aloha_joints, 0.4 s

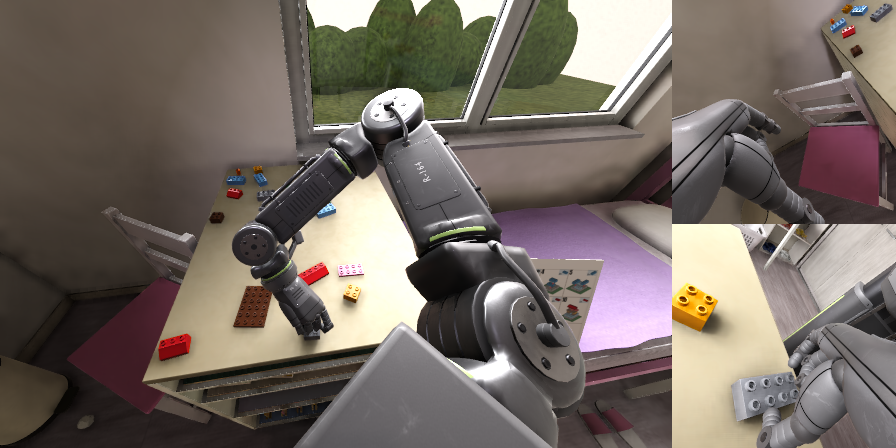R joints 112 39 -128 124 128 -76 -120, 292 -161 842, -1 0 -100, -100 -10 1, 30, tips 13 10 91, 13 68 92, 5 37 62, -8 34 55, -18 33 50. L joints 135 60 -107 102 104 -72 19, 510 250 1120, 0 0 -100, -92 39 0, 61, tips 13 11 103, 13 -89 104, 5 -36 63, -8 -34 56, -18 -33 50. Torso joints 621. Base. Head -44 43. Camera 113 -57 1297, 53 -51 -68, -69 -72 0
[2.350, 1.055, -1.866, 1.778, 1.810, -1.257, 0.336, 0.75, 0.013, 0.011, 0.103, 0.013, -0.089, 0.104, 0.005, -0.036, 0.063, -0.008, -0.034, 0.056, -0.018, -0.033, 0.050, 1.952, 0.677, -2.234, 2.170, 2.239, -1.333, -2.096, 0.37, 0.013, 0.010, 0.091, 0.013, 0.068, 0.092, 0.005, 0.037, 0.062, -0.008, 0.034, 0.055, -0.018, 0.033, 0.050, 0.621, 0.000, 0.000, 0.000, -0.764, 0.751]

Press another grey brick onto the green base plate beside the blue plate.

[2.350, 1.055, -1.866, 1.778, 1.810, -1.257, 0.336, 0.75, 0.013, 0.010, 0.103, 0.014, -0.089, 0.104, 0.005, -0.037, 0.063, -0.009, -0.034, 0.056, -0.018, -0.033, 0.051, 1.927, 0.675, -2.243, 2.164, 2.211, -1.315, -2.100, 0.25, 0.014, 0.017, 0.091, 0.014, 0.061, 0.091, 0.005, 0.037, 0.062, -0.008, 0.034, 0.055, -0.018, 0.033, 0.049, 0.621, 0.000, 0.000, 0.000, -0.764, 0.751]
